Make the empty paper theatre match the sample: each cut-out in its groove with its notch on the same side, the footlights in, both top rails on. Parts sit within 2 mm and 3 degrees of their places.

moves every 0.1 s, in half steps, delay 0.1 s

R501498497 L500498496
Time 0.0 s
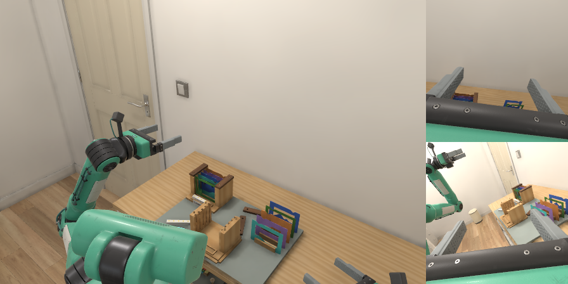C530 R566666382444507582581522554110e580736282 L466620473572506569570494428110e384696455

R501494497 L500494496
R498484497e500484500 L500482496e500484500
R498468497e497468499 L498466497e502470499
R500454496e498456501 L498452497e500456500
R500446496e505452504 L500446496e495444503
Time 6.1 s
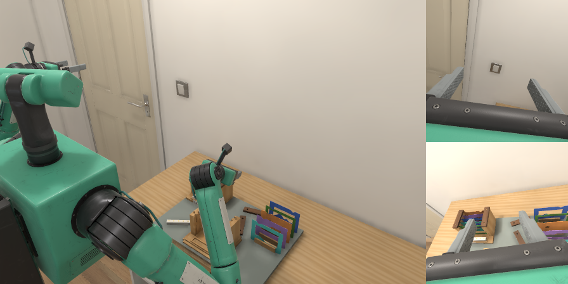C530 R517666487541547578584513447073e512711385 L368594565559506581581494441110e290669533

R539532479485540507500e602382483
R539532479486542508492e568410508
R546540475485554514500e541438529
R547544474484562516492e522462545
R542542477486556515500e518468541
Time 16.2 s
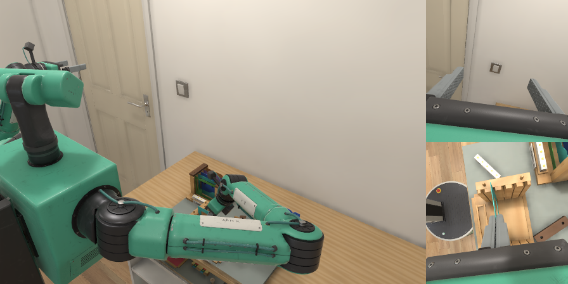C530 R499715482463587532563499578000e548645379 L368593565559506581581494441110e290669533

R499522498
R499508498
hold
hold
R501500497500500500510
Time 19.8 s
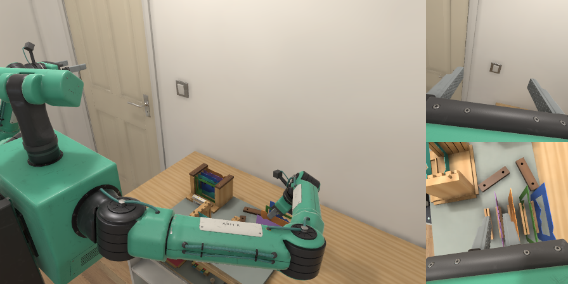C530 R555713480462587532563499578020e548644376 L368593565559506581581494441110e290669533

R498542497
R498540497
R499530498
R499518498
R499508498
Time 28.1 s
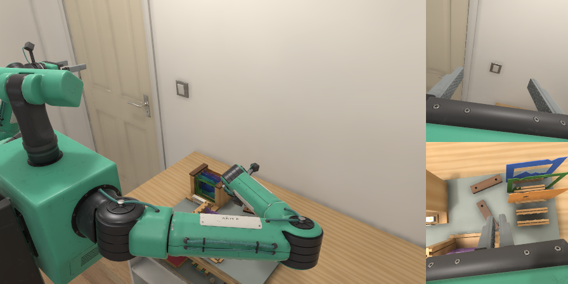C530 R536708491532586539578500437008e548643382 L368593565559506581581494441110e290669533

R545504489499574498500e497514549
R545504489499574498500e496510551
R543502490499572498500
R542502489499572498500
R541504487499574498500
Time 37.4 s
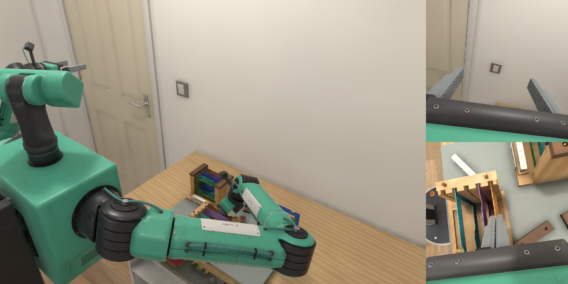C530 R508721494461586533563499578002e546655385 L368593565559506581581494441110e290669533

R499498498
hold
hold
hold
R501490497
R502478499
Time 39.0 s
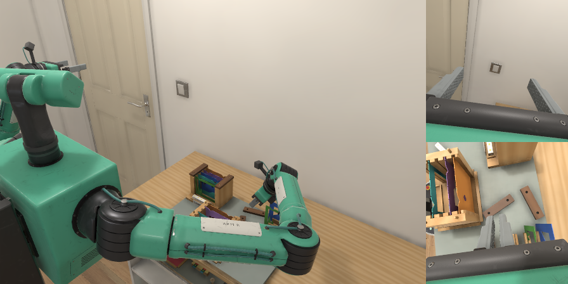C530 R542710493460585534563499578014e547650383 L368593565559506581581494441110e290669533

R598504497
R586504500500500500506
R563502500
R537500499
R517498497
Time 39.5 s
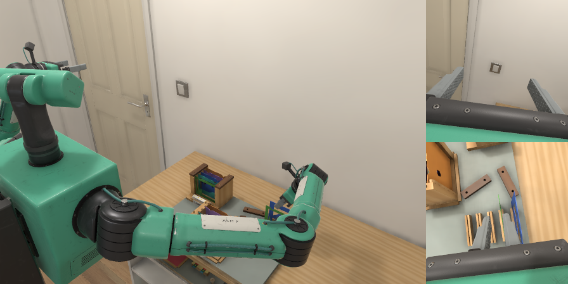C530 R565712493459585533563500578020e547652390 L369593565559506581581494441110e290669533

hold
R499498498
hold
hold
R499504498
R499512498502500499500
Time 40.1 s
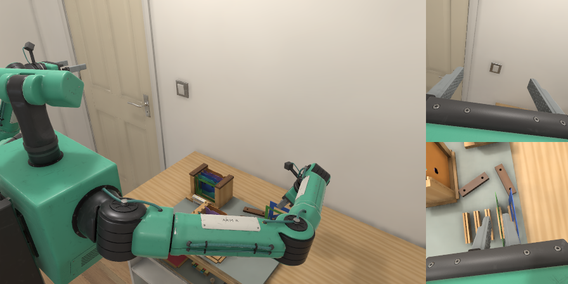C530 R566712493460585534563499578020e547652391 L368593565559506581581494441110e290669533

R499526498
R499536498e496510509
R496542498500502500500
R499538498
R498530497
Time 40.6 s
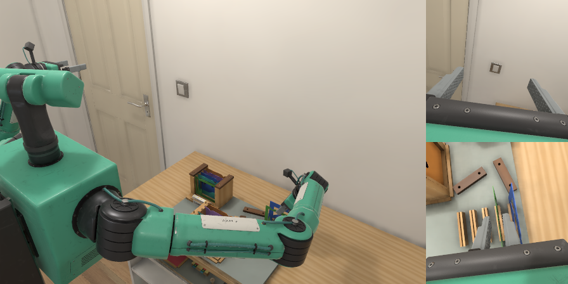C530 R566721493460585534563499577020e546654392 L369593565559506581581494441110e290669533

R499518498
hold
R499500498
R499498498500500500480
hold
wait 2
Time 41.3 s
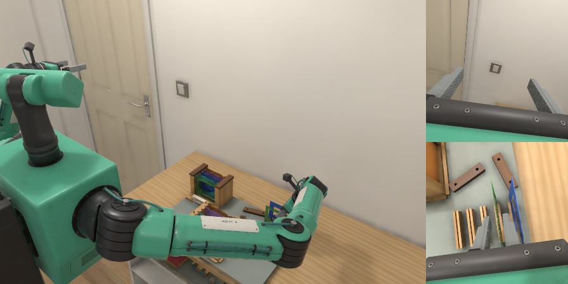C530 R566724493460585534564499577020e546656393 L368593565559506581581494441110e290669533

hold
hold
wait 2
R499490498
R499480498
R499460498
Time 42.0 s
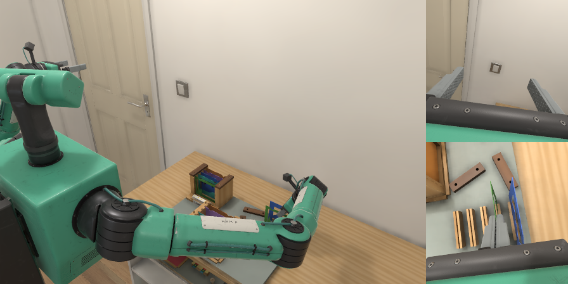C530 R566724493460585534564499577000e546656393 L369593565559506581581494441110e290669533

R499440498
R499420498
R498406497
R490406495
R477418493499500498500
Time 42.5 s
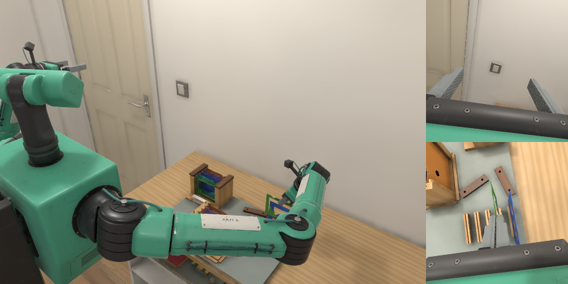C530 R566707493460585534564498577000e547649390 L369593565559506581581494441110e290669533

R457440491
R436458487499498498500
R417476482499498498500e502484468
R406484480498500497500e501484467
R400490478496500498500e499490468
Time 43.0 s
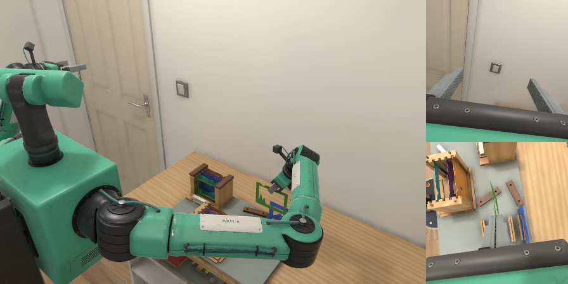C530 R552692491462586534563498577000e548643382 L369593565559506581581494441110e290669533

R399492479496500498500e499494479
R398494478e499496482
R400492478497500499500e500494484
R400492478496500498500
R400492478
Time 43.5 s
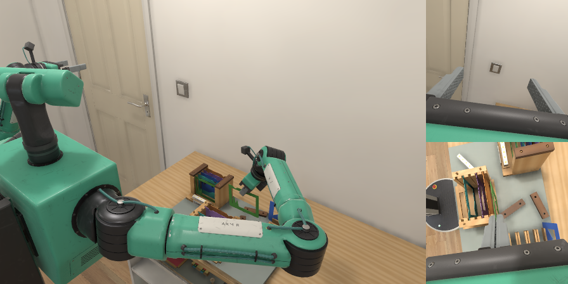C530 R525690485465588531564498577000e548640374 L368593565559506581581494441110e290669533

R400492478498498497500
R405494478
R417498482497500499500
R433504486497500499500
R457506491
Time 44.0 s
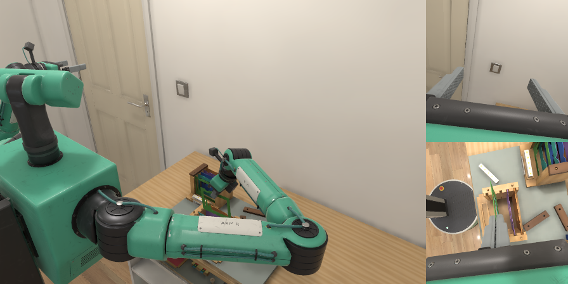C530 R500689480467590529564498577000e548640376 L368593565559506581581494441110e290669533

R477506493
R491504493
hold
hold
R499498498
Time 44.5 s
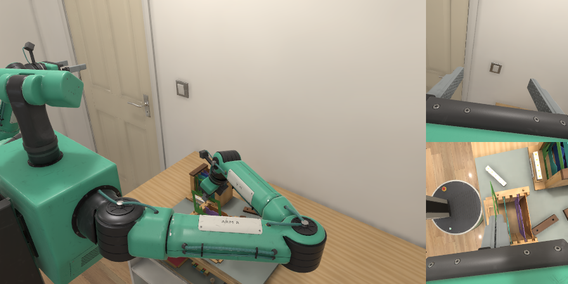C530 R494691479467590529563498577000e548640377 L368593565559506581581494441110e290669533

R499500498
R499508498
R501518497e499502503
R501522497e499504503
R500520496e499504503
R500516496
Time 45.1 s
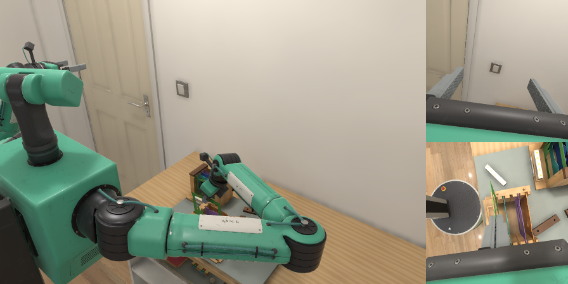C530 R494694479467590529563498577000e548641377 L368593565559506581581494441110e290669533

R499510498
R497508499
R497508499
R499508498
R501510497502500503500
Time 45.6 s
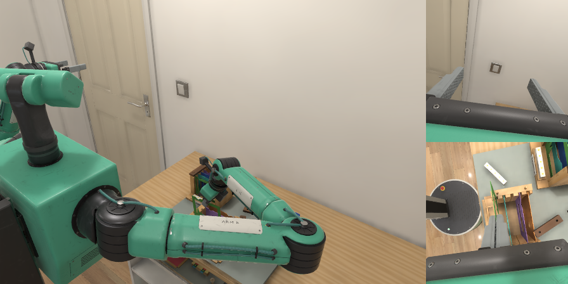C530 R494698479467590529563498577000e548642378 L368593565559506581581494441110e290669533

R504512495506500506500
R505518492507500508500
R505526492508500509500
R506538494507500508500
R504554495505500504500
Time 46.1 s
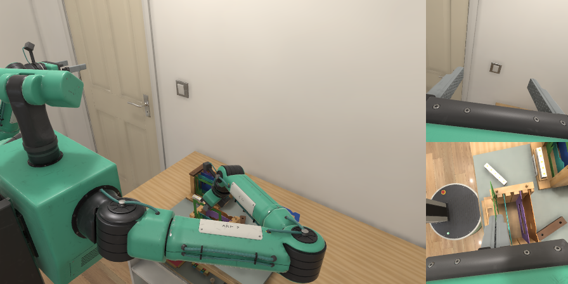C530 R495703479462587533563498577000e547645373 L368593565559506581581494441110e290669533

R501566497
R501564497501500502500
R501554497
R501538497
R499522498
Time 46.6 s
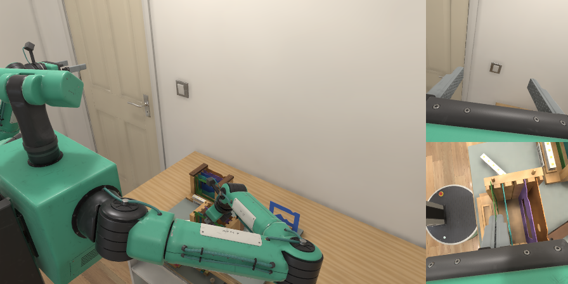C530 R496719478460585534563499578000e546652373 L368593565559506581581494441110e290669533

R499508498
hold
hold
R501498497500500500510
R501498497500500500509
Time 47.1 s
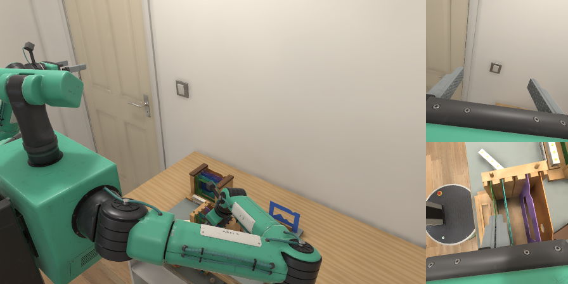C530 R496722478460585534563498578000e546654373 L368593565559506581581494441110e290669533

hold
R499498498
hold
hold
R499490498
R499480498
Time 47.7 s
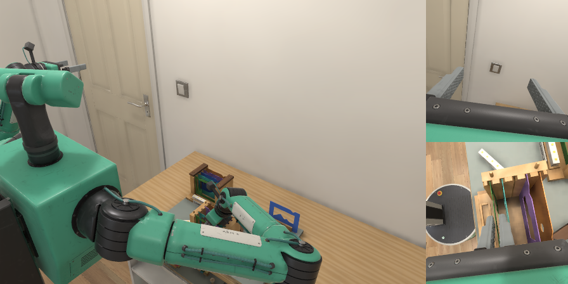C530 R496722478460585534563498578009e546654373 L368593565559506581581494441110e290669533

R504464500e503482498
R514452501e503476498
R535452507e503478498
R556464515e503484501
R579480523
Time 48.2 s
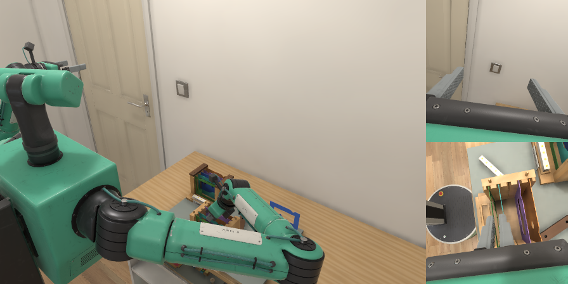C530 R499712479460585534563498577009e547649372 L368593565559506581581494441110e290669533

R593494526
R601502528
R601502528
R601502528
R598502527503500501505
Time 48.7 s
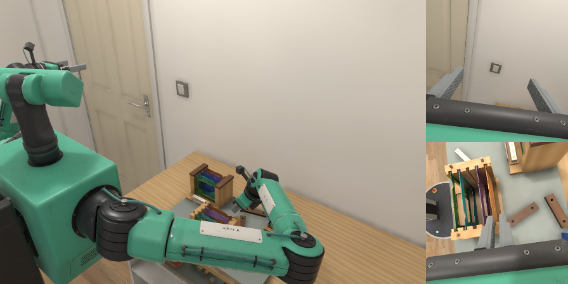C530 R524710487460585534563499578009e547649375 L369593565559506581581494441110e290669533

R600504526
R601504528e501502553
R601502528
R601502528
R592502524
